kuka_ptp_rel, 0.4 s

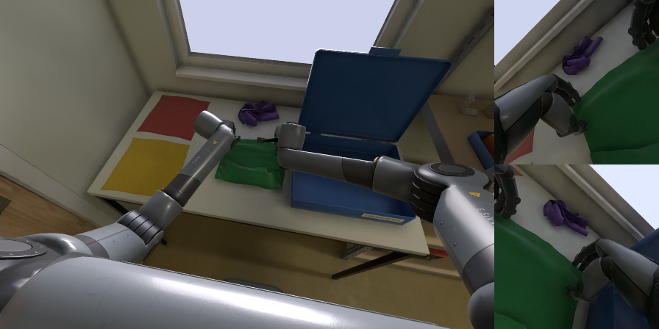R joints 59 29 -89 75 25 -49 87, 651 -18 828, 2 3 -100, 100 4 2, 42, tips 17 18 123, 26 76 125, 6 76 124, -15 76 121. L joints 19 13 -20 79 5 -57 23, 646 180 825, 1 -2 -100, -100 4 -1, 42, tips 17 -18 124, 26 -76 125, 6 -76 124, -15 -76 121. Torso joints 733. Base. Head 10 56. Camera 121 13 1476, 55 10 -83, 17 -99 0

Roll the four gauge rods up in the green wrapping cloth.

R: PTP_REL {A1 -0.15, A2 -0.51, A3 -0.21, A4 -0.85, A5 -0.55, A6 0.04, A7 0.21}
R: GRIP(41.8)
L: PTP_REL {A1 0.50, A2 -0.30, A3 -0.16, A4 -1.04, A5 -0.84, A6 0.04, A7 0.73}
L: GRIP(42.1)
